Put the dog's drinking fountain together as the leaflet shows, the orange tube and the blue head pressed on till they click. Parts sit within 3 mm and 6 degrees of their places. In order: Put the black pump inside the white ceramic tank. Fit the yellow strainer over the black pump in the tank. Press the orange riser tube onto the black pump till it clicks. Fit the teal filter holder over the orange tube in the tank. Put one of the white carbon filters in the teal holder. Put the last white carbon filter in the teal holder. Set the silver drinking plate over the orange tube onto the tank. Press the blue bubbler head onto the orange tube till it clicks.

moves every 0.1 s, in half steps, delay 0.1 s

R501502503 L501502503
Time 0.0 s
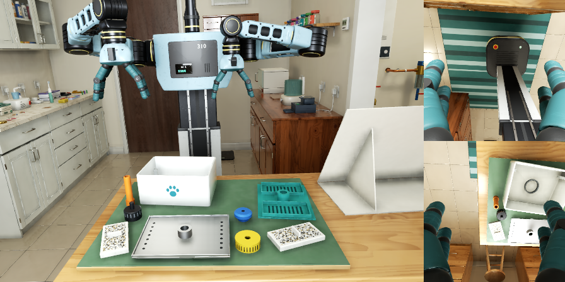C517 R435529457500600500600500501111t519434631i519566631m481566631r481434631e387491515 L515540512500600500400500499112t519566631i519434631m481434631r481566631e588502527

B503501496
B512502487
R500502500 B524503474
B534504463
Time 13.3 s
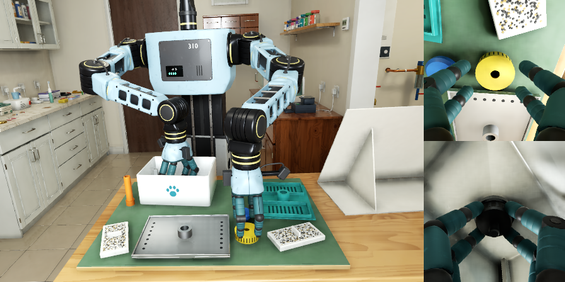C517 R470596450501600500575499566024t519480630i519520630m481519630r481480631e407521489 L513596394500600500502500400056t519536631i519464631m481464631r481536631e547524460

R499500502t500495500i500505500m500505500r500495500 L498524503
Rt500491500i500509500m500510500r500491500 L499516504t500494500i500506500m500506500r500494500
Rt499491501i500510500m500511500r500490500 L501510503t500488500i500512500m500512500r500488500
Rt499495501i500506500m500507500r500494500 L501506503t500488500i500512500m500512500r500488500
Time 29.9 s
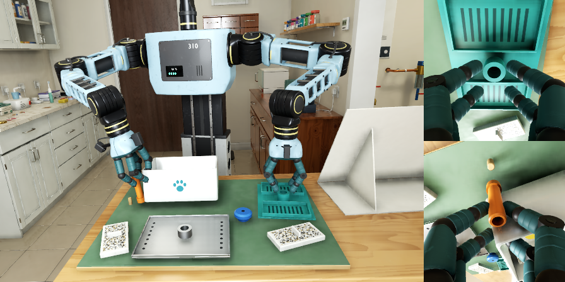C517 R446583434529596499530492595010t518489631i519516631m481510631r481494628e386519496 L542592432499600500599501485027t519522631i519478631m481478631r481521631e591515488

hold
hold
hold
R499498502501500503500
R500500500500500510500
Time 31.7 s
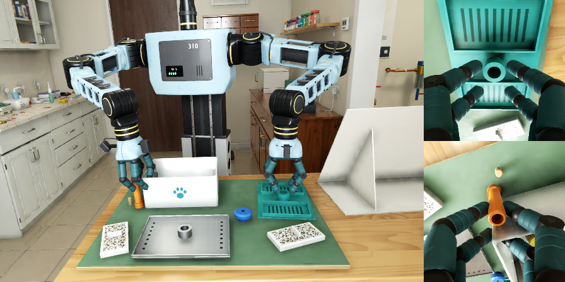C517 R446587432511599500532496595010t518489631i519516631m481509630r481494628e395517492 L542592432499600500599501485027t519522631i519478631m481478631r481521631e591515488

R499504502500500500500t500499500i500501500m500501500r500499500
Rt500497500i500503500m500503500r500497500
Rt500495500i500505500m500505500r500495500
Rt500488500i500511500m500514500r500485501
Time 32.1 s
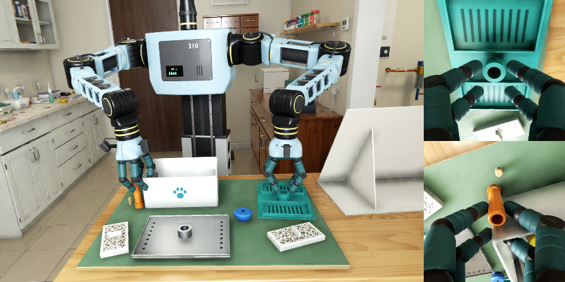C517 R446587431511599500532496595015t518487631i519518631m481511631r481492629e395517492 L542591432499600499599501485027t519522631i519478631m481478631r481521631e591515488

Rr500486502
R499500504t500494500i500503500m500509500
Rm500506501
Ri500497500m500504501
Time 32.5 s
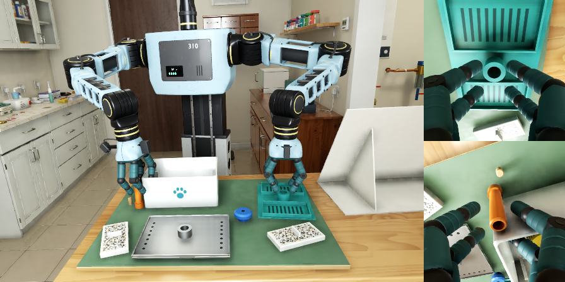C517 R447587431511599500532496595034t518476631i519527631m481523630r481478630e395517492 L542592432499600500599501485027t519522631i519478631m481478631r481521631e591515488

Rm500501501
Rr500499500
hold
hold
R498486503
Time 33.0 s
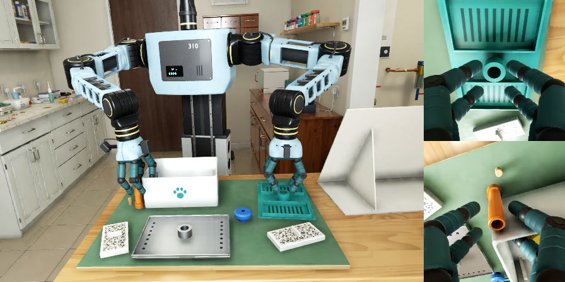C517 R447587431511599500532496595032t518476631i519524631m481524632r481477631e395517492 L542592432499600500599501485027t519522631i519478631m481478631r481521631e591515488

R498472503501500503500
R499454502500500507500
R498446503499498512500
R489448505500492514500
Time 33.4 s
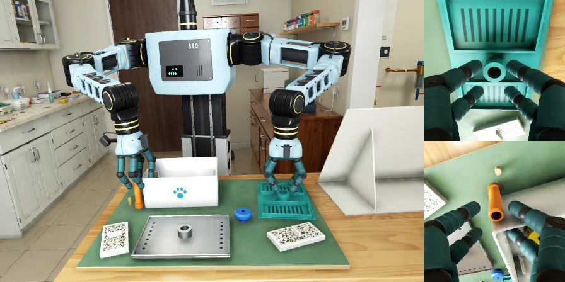C517 R446582432509600500532497595032t518476631i519524631m481524632r481476631e395515491 L542592432499600500599501485027t519522631i519478631m481478631r481521631e591515488

R477458509500484514500
R460474512499472512500
R451488515499458509500
R460498512499440504500e476482510
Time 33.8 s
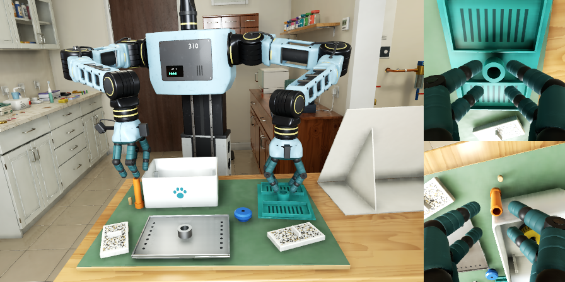C517 R441575433501600500519500598032t518476631i519524631m481524632r481476631e392510492 L543592432499600500599501485027t519522631i519478631m481478631r481521631e591515488

R477500509501422503500 Le499492497
R492502504502400501500
R498500503500382500500
R498502503500370500500
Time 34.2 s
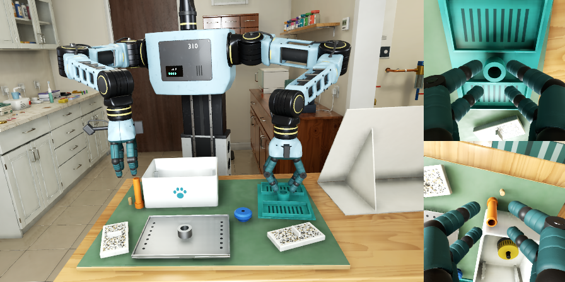C517 R439575433500600500467500594032t518476631i519524631m481524632r481476631e391508492 L543592432499600500599501485027t519522631i519478631m481478631r481521631e591514487

R498502503500366500500
R498502503500364500500
R498502503500364500500
R499500502500364500500
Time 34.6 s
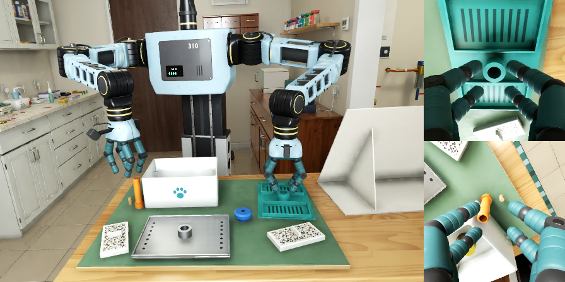C517 R438575434500600500410500545032t518476631i519524631m481524632r481476631e391509492 L542591432499600500599501485027t519522631i519478631m481478631r481521631e591514487

R499500502500364500500
R499500502498364499500
R498500503499364497500
R498502503501364498500
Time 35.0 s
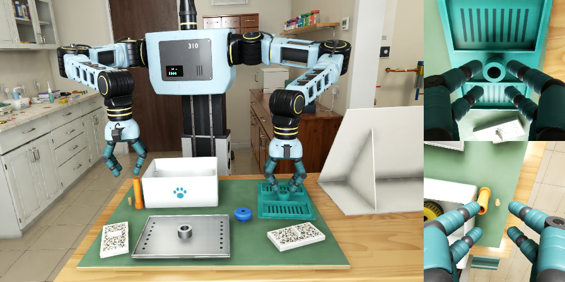C517 R439575433500600500405500469032t518476631i519524631m481524632r481476631e390509492 L543592432499600500599501485027t519522631i519478631m481478631r481521631e591514487

R498502503500366500500
R499502502500366500500
R499500502500368500500
R499500502500384500500
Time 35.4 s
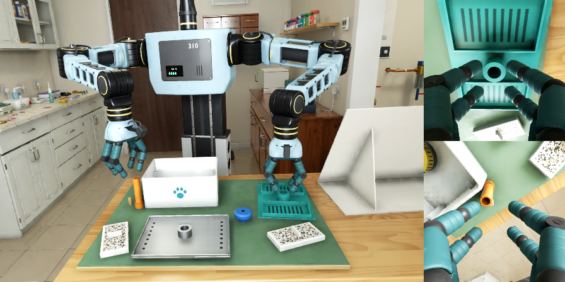C517 R439575433500600500446500416032t518476631i519524631m481524632r481476631e391509492 L542592432499600500599501485027t519522631i519478631m481478631r481521631e591514487

R498502503500406500500
R498502503500440500500
hold
hold
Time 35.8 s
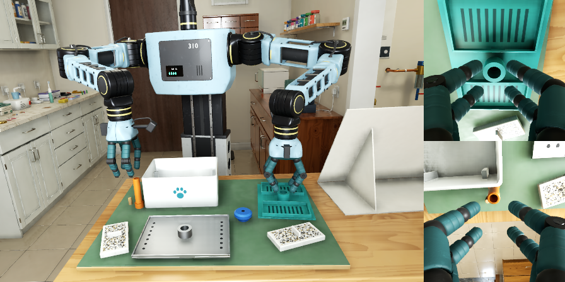C517 R438575433500600500493500400032t518476631i519524631m481524632r481476631e391509492 L542592432499600500599501485027t519522631i519478631m481478631r481521631e591514487

hold
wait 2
R502522501
R503542502498498499500
R503558502
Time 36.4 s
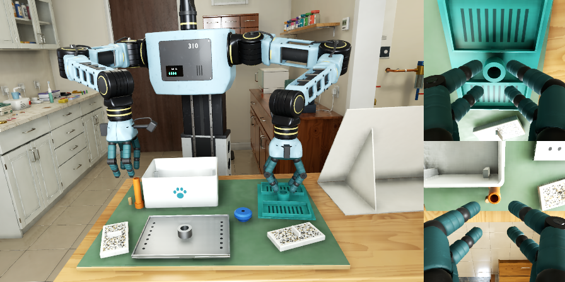C517 R439576433500600500495500400032t518476631i519524631m481524632r481476631e391510492 L542591432499600500599501485027t519522631i519478631m481478631r481521631e591514487

R502558501
R499546502
R499532502t501505500i500495500m500494499r500504500
R498520503
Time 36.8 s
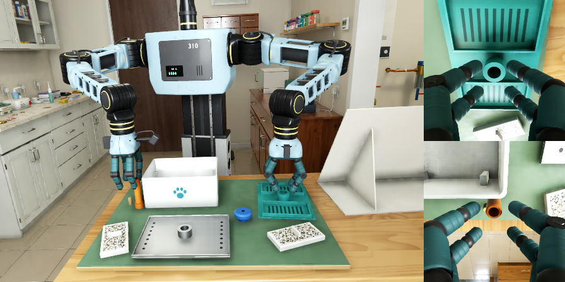C517 R439585433500600500496500400031t518476631i519524631m481524632r481476631e393514492 L542592432499600500599501485027t519522631i519478631m481478631r481521631e591514487

Rt500505500i500495500m500494500
Rt500505500i500495500m500495500r500504500
R499504502t500505500i500495500m500495500r500504500
R499502502t500505500i500495500m500495500r500504500
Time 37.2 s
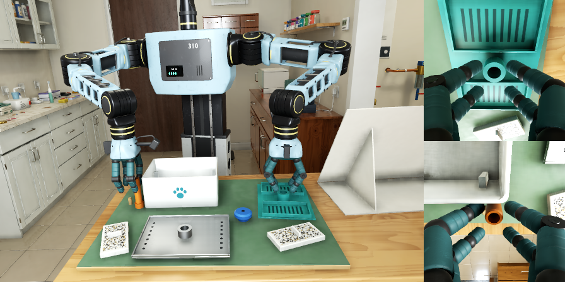C517 R439587433500600500496500400019t519483631i519518631m481518631r481481631e393515492 L542591432499600500599501485027t519522631i519478631m481478631r481521631e591514487

Rt500505500i500495500m500495500r500504500
Rt500499500i500499500m500495500r500504501
Rt500499500r500504501
R499494502i500500499r500504500
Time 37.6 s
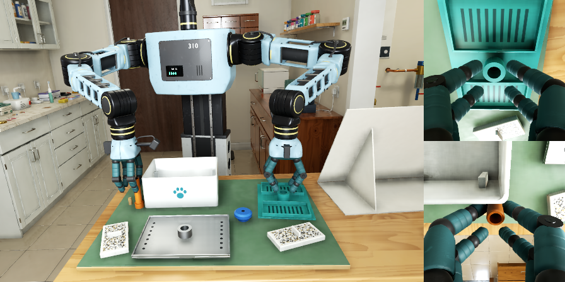C517 R439587433500600500496500400015t519485632i519516632m481513631r481485631e393515492 L542591432499600500599501485027t519522631i519478631m481478631r481521631e591514487

R499482502t500508497i500489496m500492496r500508496
R498456503t500520491i500471486m500475486r500525486
R498426503t500530483i500459472m500463472r500536473
R498398503t500530481i500457467m500465471r500535472
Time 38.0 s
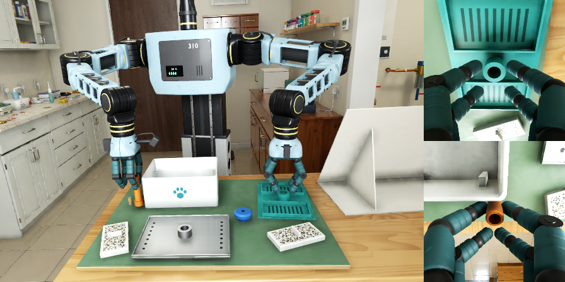C517 R439583433500600499496499400011t519487630i519514631m481504628r481494628e391512492 L542592432499600500599501485027t519522631i519478631m481478631r481521631e591514487

R499380504t500529482m500467472r500533473
R509378508t500528484m500468473r500533474
R521388515t500528484i500457467m500467472r500534473
R543412525t500528483i500456466m500467471r500534472
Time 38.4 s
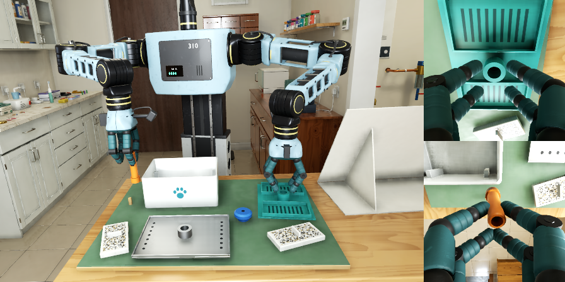C517 R439566433501600499496499400009t519488629i519514631m481503628r481494628e390505493 L542591432499600500599501485027t519522631i519478631m481478631r481521631e591514487

R569440538
R590472549499500502500
R606498558t500523488i500462474m500472479r500528480
R606518558t500518492i500468482m500479486r500521487e551492482
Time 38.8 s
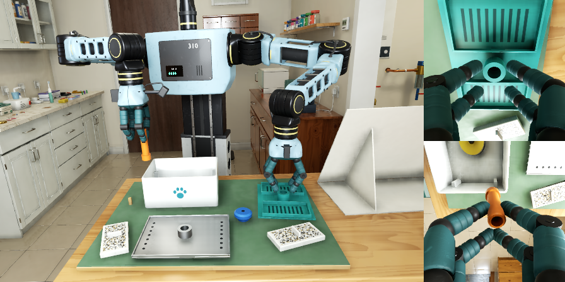C517 R449554438500600499496499400009t519488629i519514631m481503628r481494628e393500491 L542592432499600500599501485027t519522631i519478631m481478631r481521631e591514487

R599530553t500512496i500476489m500487493r500514493
R575536542t500516493i500472485m500482489r500518490
R547540527t500519490i500468481m500478485r500522486
R523532516t500522489i500466479m500475483r500525484
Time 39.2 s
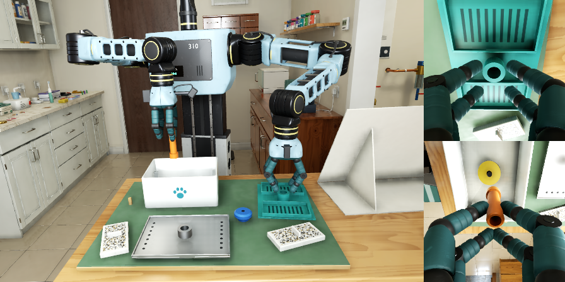C517 R467558447499600499496499400010t519487630i519514631m481504628r481493628e402501488 L543592432499600500599501485027t519522631i519478631m481478631r481521631e591514487

R507520507498500499500t500517492i500473485m500482489r500518489
R501510506t499512495i500478489m500488493r500512493
hold
hold
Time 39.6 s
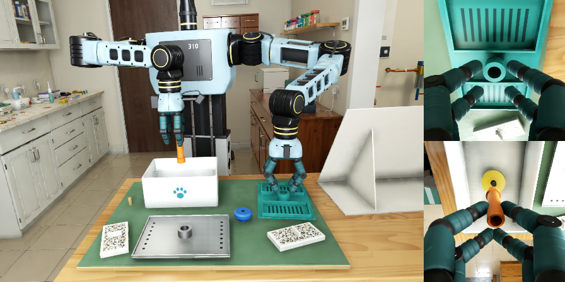C517 R469562448499600498496498400010t519487630i519514631m481504628r481493628e403502488 L542591432499600500599501485027t519522631i519478631m481478631r481521631e591514487

hold
R502522501498500499500
R502544501497500498500t501513495m500487493r500514493
R502560501
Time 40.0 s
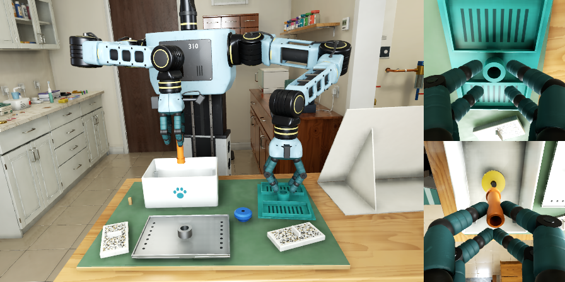C517 R469562448500600498496498400011t518487630i519514631m481504628r481493628e403502488 L543591432499600500599501485027t519522631i519478631m481478631r481521631e591514487

R502560501
R501550503t500517493i500473486m500483490r500518490
R501538503t500519491i500470482m500479486r500522487
R498528503i500471483m500480487r500520488
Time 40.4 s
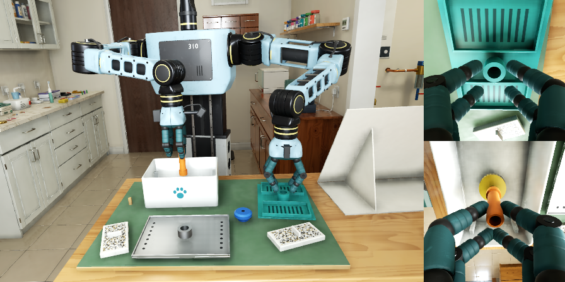C517 R470572448500600497496497400010t519487630i519514631m481504628r481493628e404506488 L542592432499600500599501485027t519522631i519478631m481478631r481521631e591514487

R498522503t500513495i500478489m500488493r500513493
R498520503i500479490r500512494
R498520503
R499522502
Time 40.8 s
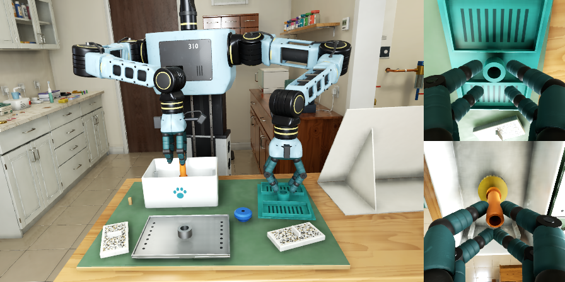C517 R470576448500600497496497400011t519487631i519514631m481504628r481493628e404508488 L542591432499600500599501485027t519522631i519478631m481478631r481521631e591514487

R499524502
R499524502
R498522503t499514494i500477488m500486492r500514492
R498522503t499516493i500474486m500482490r500518490
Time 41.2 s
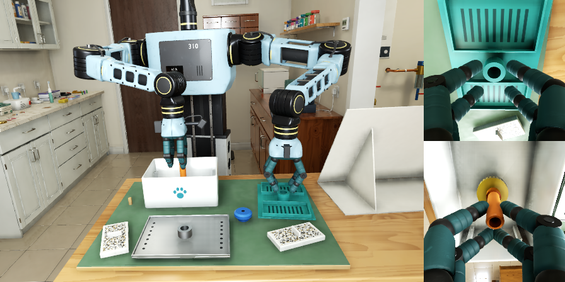C517 R470579448501600497496497400009t519488630i519513631m481504628r481493628e404510488 L543591432499600499599501485027t519522631i519478631m481478631r481521631e591514487

Rt500518491i500471483m500479486r500521487
R496510502t500521490i500467480m500475483r500525484
R497490501t500518490i500474483m500472480r500528481
R498478503t500513494i500481489m500479487r500522487
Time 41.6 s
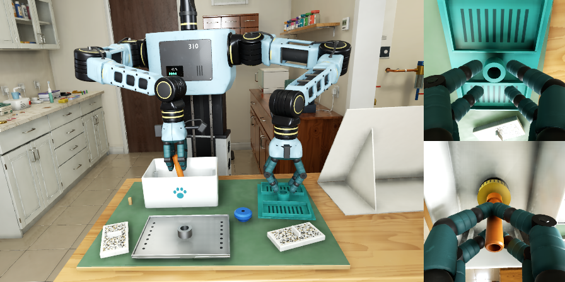C517 R470581448501600497496497400000t519494628i519504627m481504628r481493628e405511488 L542592432499600500599501485027t519522631i519478631m481478631r481521631e591515487

R497478505t500495502i500506503m500504502r500497502
R498484503t500499501i500499501m500498500r500503500
R499492502t500497503i500506504m500506503r500497503
Rt500500501i500500501m500499500r500501500
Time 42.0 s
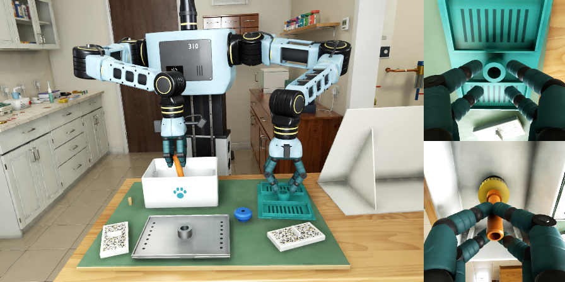C517 R470578448500600497496497400000t518491629i519506629m481505629r481492629e404509488 L543591432499600499599501485027t519522631i519478631m481478631r481521631e591514487

Rt500497501i500503502m500504501r500498501
Rt500499501i500503501m500503501
hold
hold
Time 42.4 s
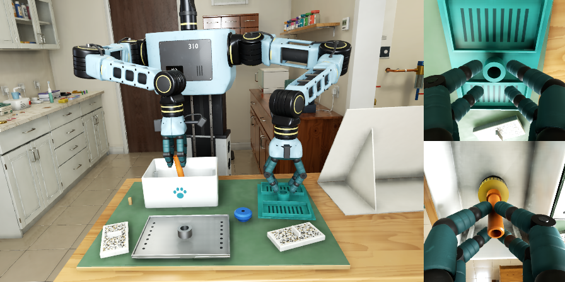C517 R470578448500600497496497400002t518489631i519508631m481508630r481491630e404509488 L542592432499600500599501485027t519522631i519478631m481478631r481521631e591514487

Ri500501500
hold
Rt500489499i500511500m500512500r500488500
Rt500486499i500514500m500514500r500486500
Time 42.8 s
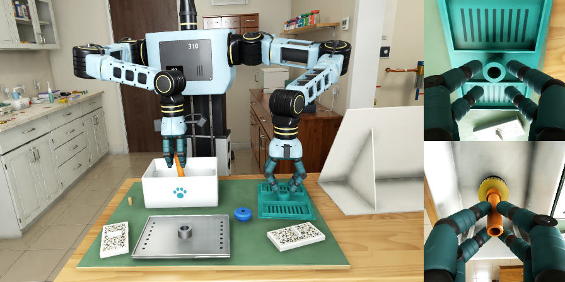C517 R470578448500600497496497400004t518489632i519510631m481510631r481490631e404509488 L542592432499600500599501485027t519522631i519478631m481478631r481521631e591514487

hold
Rt500494500m500507500r500493500
hold
hold
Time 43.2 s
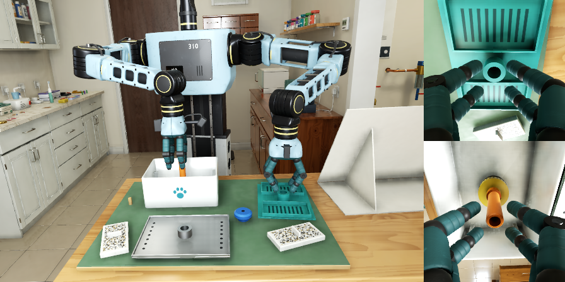C517 R470578448500600497496497400031t518476631i519523631m481523631r481477631e404509488 L542591432499600500599501485027t519522631i519478631m481478631r481521631e591514487

hold
hold
hold
R496502502503500499500
R493504500507500500500t500505500i500495500m500495500r500505500
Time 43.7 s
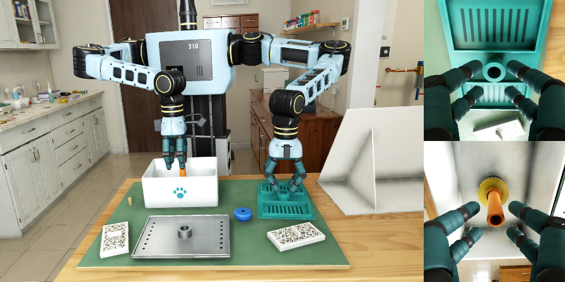C517 R470578448500600497496497400032t518476631i519524631m481524631r481476631e404509488 L542592432499600500599501485027t519522631i519478631m481478631r481521631e591514487

hold
Rt500505500i500495500m500495500
Rt500505500i500495500m500495500r500505500
Rt500505500i500495500m500495500r500505500
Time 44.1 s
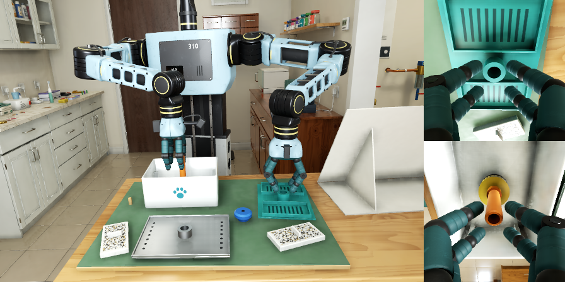C517 R469578448500600500496500400022t518481631i519519631m481519631r481481631e405510488 L542592432499600500599501485027t519522631i519478631m481478631r481521631e591514487

Rt500505500i500495500m500495500
Rt500505500i500495500m500495500r500505500
Rt501500500i500499500m500495500r500505500
Rt500499500m500496500
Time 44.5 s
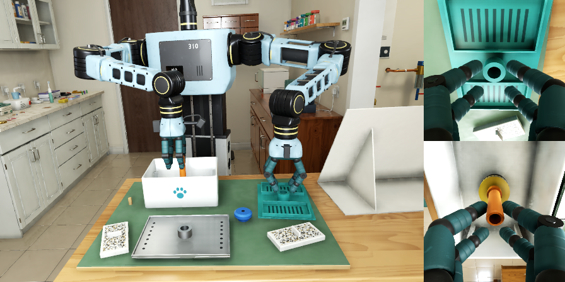C517 R469578448500600500496500400014t519485632i519516632m481513631r481487631e405510488 L542591432499600500599501485027t519522631i519478631m481478631r481521631e591514487

Rt500507497i500489496m500491496r500508497
Rt500520491i500472486m500476486r500524487
Rt500530483i500460472m500464473r500535474
Rt500530482i500458469m500467473r500533473
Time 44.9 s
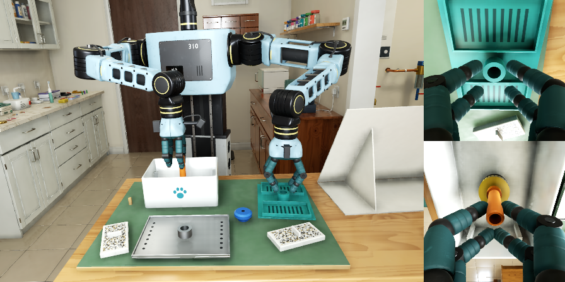C517 R469578448500600500496500400011t519487630i519515631m481505628r481494628e405510488 L542592432499600500599501485027t519522631i519478631m481478631r481521631e591514487

Rt500528483m500468475r500532475
Rm500469475r500531475
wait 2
R499508504497500501500
R498514506493500500500
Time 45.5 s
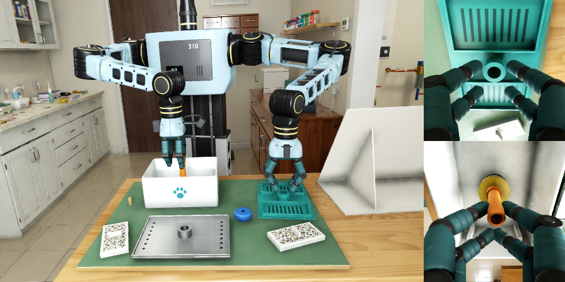C517 R469578448500600500496500400010t519488630i519515631m481504628r481495628e405510488 L542592432499600500599501485027t519522631i519478631m481478631r481521631e591514487

R498518506
R498522503i500457468m500468474r500532474
R498524503499500502500
Rt499528484i500456466m500467473r500533473
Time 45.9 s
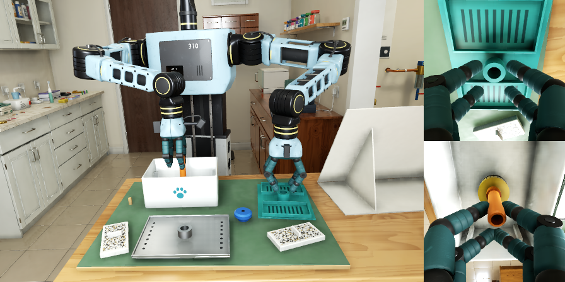C517 R469579448501600496496497400010t519489629i519515631m481504628r481495628e404510488 L542591433499600499599501485027t519522631i519478631m481478631r481521631e591514487

R498514503t500529482m500467472r500533472
R496506502
R497498501
R499492502
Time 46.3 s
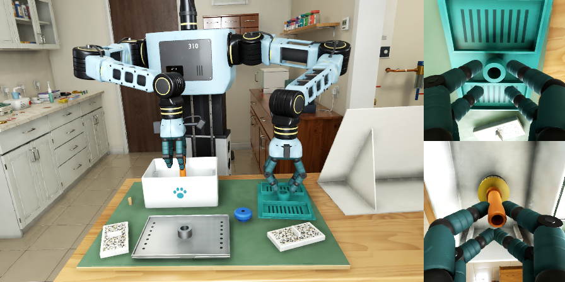C517 R469579448501600496496496400010t519489629i519515631m481504628r481495628e404510488 L542592432499600500599501485027t519522631i519478631m481478631r481521631e591515487

R499492502
hold
hold
hold
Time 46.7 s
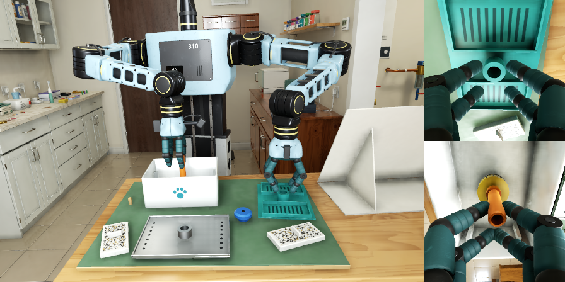C517 R469578448500600497496497400010t519489629i519515631m481504628r481495628e404509488 L542592432499600500599501485027t519522631i519478631m481478631r481521631e591515487

hold
R498500503
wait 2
R499504502t499525486i500460472m500471478r500529478 L498510503
R499508502t499518491i500469483m500479486r500521486 L497522505
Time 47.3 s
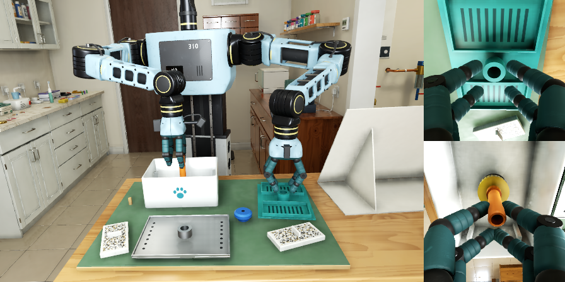C517 R469578448500600497496497400010t519489629i519515631m481504628r481495628e404509488 L542592432499600500599501485027t519522631i519478631m481478631r481521631e591514487

Rt500506498i500489496m500492496r500508496 L498530503501500498500
Rt501499500i500501500m500501500r500499500 L498530503t500495500i500506500m500506500r500495500
R498500503t501497500i500503500m500503500r500497500 L498524503t500489500i500511500m500511500
R498498503t500496500i500505500m500505500r500496500 L499518502t500490500i500510500m500507500r500495500
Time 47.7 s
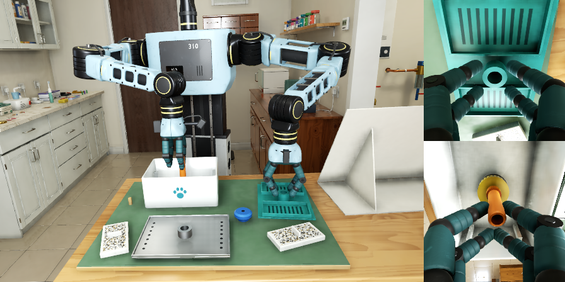C517 R469578448500600497496497400013t519487630i519516632m481505628r481493628e404510488 L542595432500600500599500485026t519521631i519479631m481479631r481521631e590516486

Rt500489500i500509499m500514501r500488501 Lt500495500i500505500m500505500r500494500
Rt499489501i500507499m500515502r500487502 Lt500501500i500503500m500503500r500495500
Rt499494501i500504499m500513502r500488502 Lt500499499m500502499r500498499
Rm500507502 Lt500493497i500510496m500509496r500492496
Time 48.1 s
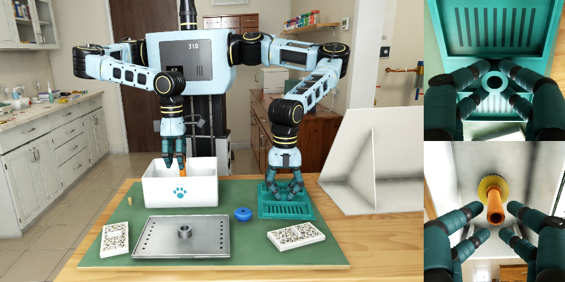C517 R469578448500600497496497400029t519478630i519524631m481516629r481484629e404509488 L542597433500600500599500485010t519513631i519487631m481486631r481515631e590516486

Rm500504501r500496501 Lt500488495i500516493m500515493r500486493
Li500516492m500516493r500485493
hold
Rr500499500
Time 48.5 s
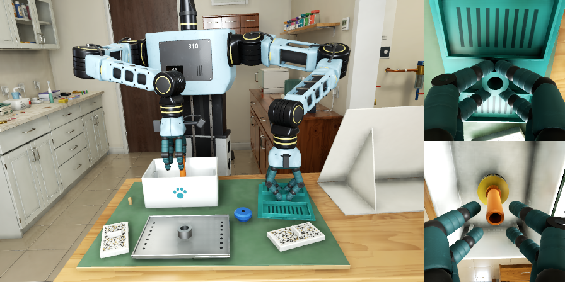C517 R469578448500600497496497400032t518476631i519524631m481523631r481477631e404509488 L542598432500600500599500485000t519507629i519493629m481489630r481513630e590517486

hold
L498500503
L497500505
hold
L498498503
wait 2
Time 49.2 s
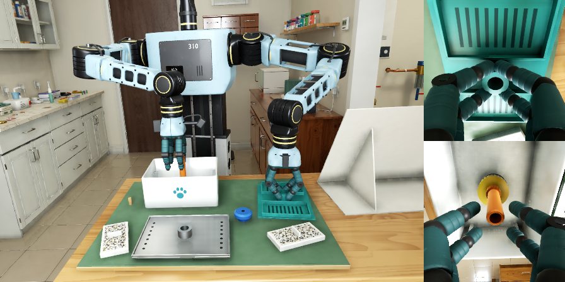C517 R469578448500600497496497400032t518476631i519524631m481523631r481476631e404509488 L542597433500600500599500485000t519507629i519493629m481489630r481513630e590516486

R499486502 L498486503
R498470503 L495468504500502500500
R489448502 L485436504500508500500
R476438503 L473408508500516500500
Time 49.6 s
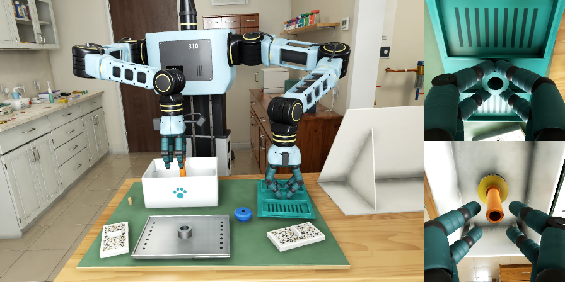C517 R469576448500600497496497400032t518476631i519524631m481523631r481476631e404508488 L542595433500600500599500485000t519507629i519493629m481489630r481513630e590516486

R447446503 L452394513500528500500t499493497i500513493m500516492r500483492
R418466502503500499500 L437396517500538500500t499491496i500516492m500519491r500481491
R390490502 L423410520500544500500t499490495i500518490m500521489r500479489
R371510501504500501500 L419426519500548500500
